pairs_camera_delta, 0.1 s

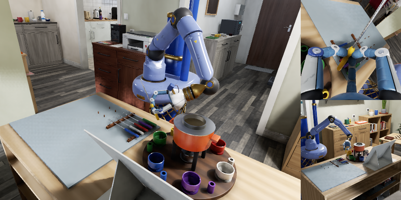R 5 34 810, -91 35 21, 3 -47 88, 6, tips 0 -16 132, 8 6 130, -3 5 131. Base. Camera 531, 6 -90 -44

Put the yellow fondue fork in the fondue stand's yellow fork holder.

position x=+24 y=-7 z=-6 rotation rx=-1.3 ry=-9.0 rz=+3.4 grip=-6 thumb thumb_x=+0 thumb_y=+13 thumb_z=-8 index index_x=-12 index_y=-9 index_z=-12 middle middle_x=+13 middle_y=-11 middle_z=-14 | base forward=+0 left=+0 turn_left=+0.0
